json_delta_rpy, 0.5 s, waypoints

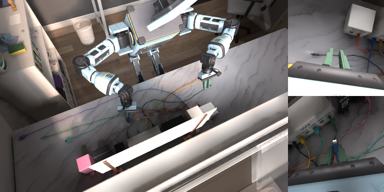R 567 -409 71, 38 -16 -91, -37 -93 1, 16. L 582 170 100, 42 0 -91, 0 -100 0, 19. Base. Camera 978 -484 1069, -45 21 -87, 42 91 0

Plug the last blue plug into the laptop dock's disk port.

{"right": {"position": {"x": 54.8, "y": 63.0, "z": -8.2}, "rotation": {"roll": 0.3, "pitch": -0.1, "yaw": 20.6}, "grip": 0.00}, "left": {"position": {"x": 0.0, "y": 0.2, "z": -0.5}}}
